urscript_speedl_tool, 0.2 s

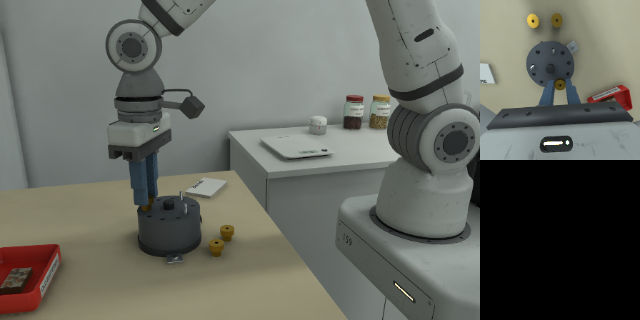R -146 255 580, 0 100 0, -26 0 -97, 22. Base. Camera 343, 0 32 95, 100 -1 0

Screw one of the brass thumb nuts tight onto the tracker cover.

speedl(in_tool([0.000, 0.000, 0.000, 0.00, 0.00, 0.00]), a=5)
rq_move(222)
set_base([0.000, 0.000, 0.00])
